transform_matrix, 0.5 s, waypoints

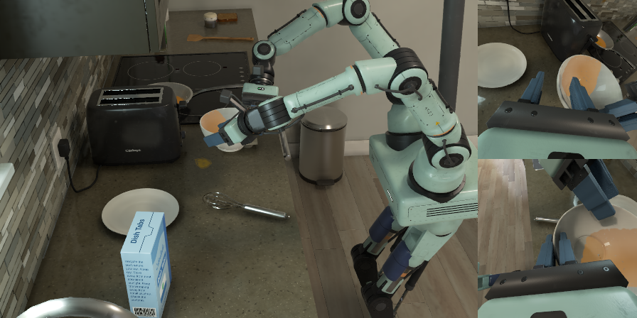R 460 108 163, 15 76 -63, 99 -9 13, 14. L 566 164 184, 61 -58 -55, -61 -78 14, 52. Camera 556 1459 924, -3 -85 -53, -100 5 -2
right matrix: -0.048 0.987 0.152 0.460 0.639 -0.087 0.764 0.108 0.768 0.134 -0.627 0.163; gripper: 0.014
left matrix: 0.512 -0.610 0.605 0.566 -0.249 -0.779 -0.575 0.164 0.822 0.144 -0.550 0.184; gripper: 0.052

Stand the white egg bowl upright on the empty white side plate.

right matrix: -0.055 0.986 0.157 0.460 0.639 -0.087 0.764 0.108 0.767 0.142 -0.625 0.164; gripper: 0.000
left matrix: 0.511 -0.609 0.607 0.584 -0.248 -0.780 -0.574 0.144 0.823 0.143 -0.549 0.166
